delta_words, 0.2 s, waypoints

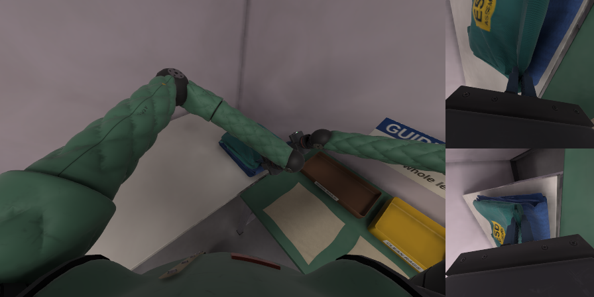R 347 620 555, -36 77 52, 45 63 -63, 8. L 183 620 440, -36 78 52, 44 63 -64, 8. Base. Head 0 49. Camera 727, 0 76 65, 100 1 0

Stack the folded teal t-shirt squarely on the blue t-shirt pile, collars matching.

R right 4 down 12 near 5 tipaway 1 tipleft 1 close 3 L right 4 down 11 near 5 tipaway 1 close 1 B500500500 E500499
